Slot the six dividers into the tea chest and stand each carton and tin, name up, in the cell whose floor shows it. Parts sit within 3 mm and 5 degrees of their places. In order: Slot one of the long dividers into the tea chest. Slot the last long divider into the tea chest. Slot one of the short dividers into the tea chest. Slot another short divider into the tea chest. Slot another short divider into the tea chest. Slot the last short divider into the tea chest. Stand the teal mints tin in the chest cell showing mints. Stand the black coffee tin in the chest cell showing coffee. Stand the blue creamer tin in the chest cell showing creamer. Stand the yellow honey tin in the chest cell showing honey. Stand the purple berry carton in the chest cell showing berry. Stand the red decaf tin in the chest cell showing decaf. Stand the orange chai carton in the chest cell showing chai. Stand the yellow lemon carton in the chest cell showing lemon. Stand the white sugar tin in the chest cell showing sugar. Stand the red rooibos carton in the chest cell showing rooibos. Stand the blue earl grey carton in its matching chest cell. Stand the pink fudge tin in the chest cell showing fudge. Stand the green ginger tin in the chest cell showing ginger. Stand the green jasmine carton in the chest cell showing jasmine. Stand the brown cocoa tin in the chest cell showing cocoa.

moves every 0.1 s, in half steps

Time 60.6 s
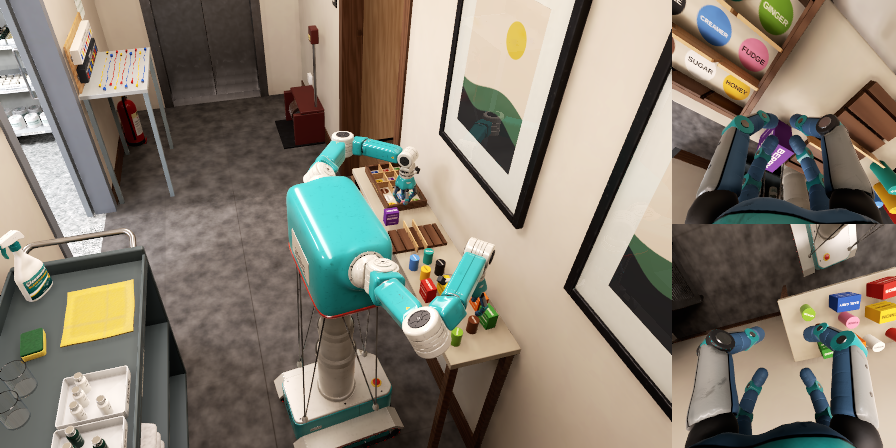C540 R595787494500600500572500570059t500464623i536500623m500536623r464500623e553742436 L573831677500600499600500503023t500518623i518500624m500482623r482500623e507781711

L511498370501562498500
L510498369500564500500
L510504376500560500500
L508514392501552498500
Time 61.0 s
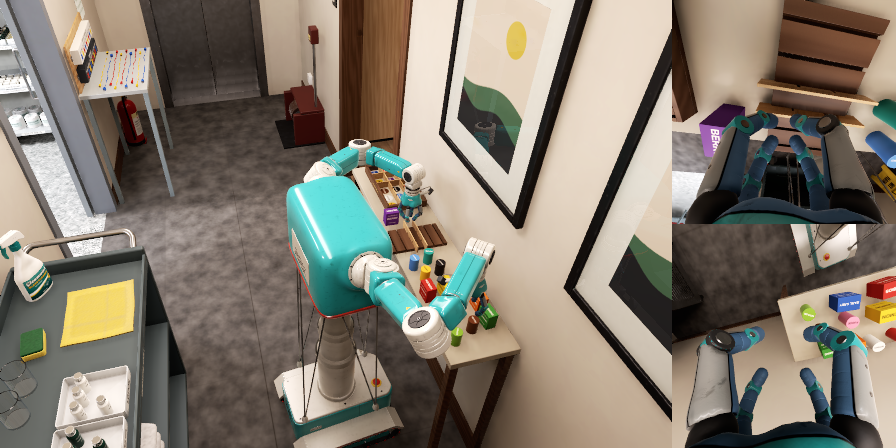C540 R595787494500600500572500570059t500464623i536500623m500536623r464500623e553742436 L575833649500600500590500457023t500518623i518500624m500482623r482500623e525785703

L505522421501538498500
L502524458500518500500
L501518484
hold
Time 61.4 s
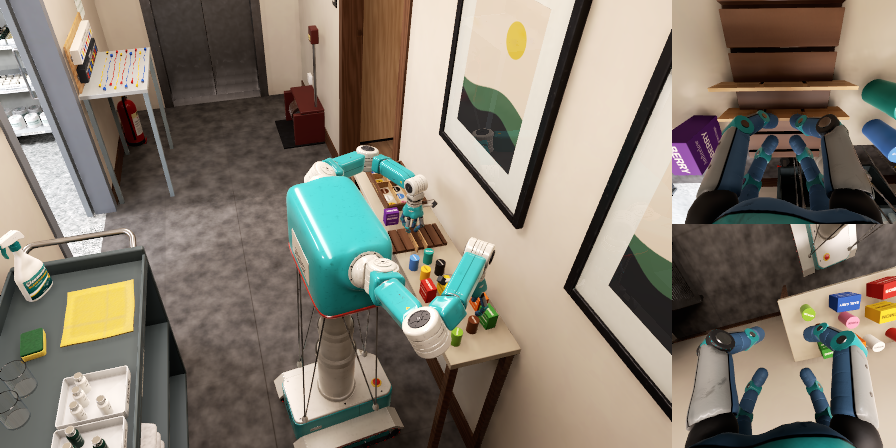C540 R595787494500600500572500570059t500464623i536500623m500536623r464500623e553742436 L576837641500600500584500446023t500518623i518500624m500482623r482500623e532789697

L498500499
hold
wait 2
L497516501
L497532501500498500500
